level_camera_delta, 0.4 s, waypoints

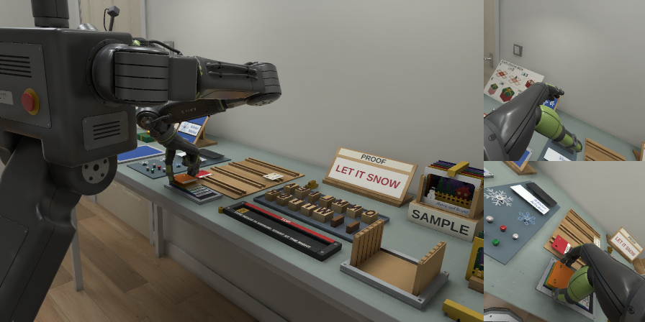R -162 372 1042, 1 100 1, 71 -1 70, 52, tips 15 12 125, 24 79 126, 7 79 125, -10 41 58, -22 41 52. L -262 55 1263, 86 51 8, -6 26 -96, 96, tips 15 12 123, 21 -106 124, 4 -106 125, -13 -107 122, -28 -104 102. Base. Camera 1229, 1 30 96, 100 -4 0

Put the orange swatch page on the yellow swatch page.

R500507499500501501486t501508499i499496500m500497500r500500500l501499501 L501500500500500500500 B500500500
